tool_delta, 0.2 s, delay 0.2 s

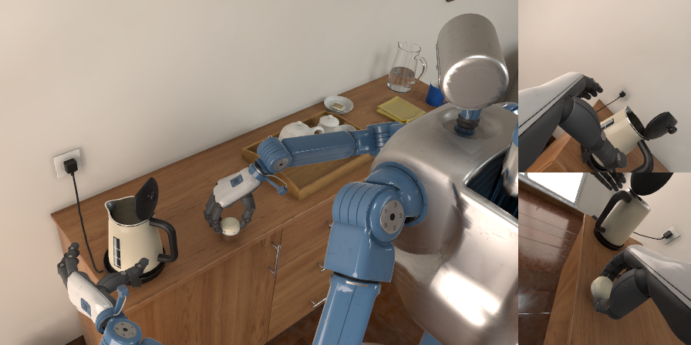R -5 1187 1173, -1 100 -1, -96 -1 -27, 53, tips 21 31 176, 30 105 178, 6 105 177, -18 98 173, -39 101 155. L -308 1040 897, 17 17 97, 99 1 -17, 136, tips 22 25 170, 29 -157 172, 5 -159 173, -18 -158 168, -40 -155 141. Camera 2039, 4 64 77, 100 -7 0

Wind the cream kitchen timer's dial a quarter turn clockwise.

R500498514500500559485t504537489i499477495m500488497r500500500l500501500 L500500501t500501500i500500500m500500500r500500500l500498499
